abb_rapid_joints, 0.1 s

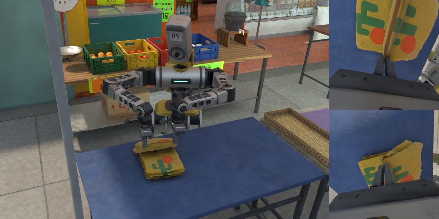R joints 102 36 -102 80 102 -90 -60, 509 -204 151, -6 -1 -100, -97 -22 7, 5. L joints 97 3 -93 69 -79 87 -12, 475 -48 151, -4 -6 -100, -98 -21 5, 6. Torso joints 348. Base. Camera 1854 -164 1091, -88 4 -48, 3 100 2
T_ROB_R: MoveAbsJ [102.0,36.0,-101.8,79.9,102.2,-90.4,-60.3], vmax, fine, tool0;
T_ROB_R: g_MoveTo 5.1;
T_ROB_L: MoveAbsJ [97.1,3.3,-93.4,69.1,-78.6,87.4,-12.2], vmax, fine, tool0;
T_ROB_L: g_MoveTo 6.1;
Set_torso [348.0];
Set_base [0.0,0.0,0.0];

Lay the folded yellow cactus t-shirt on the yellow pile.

T_ROB_R: MoveAbsJ [99.8,32.7,-101.8,73.7,101.5,-89.5,-63.1], vmax, fine, tool0;
T_ROB_R: g_MoveTo 0.0;
T_ROB_L: MoveAbsJ [95.4,1.7,-94.1,63.0,-79.2,87.2,-16.7], vmax, fine, tool0;
T_ROB_L: g_MoveTo 6.0;
Set_base [-0.1,0.0,0.0];
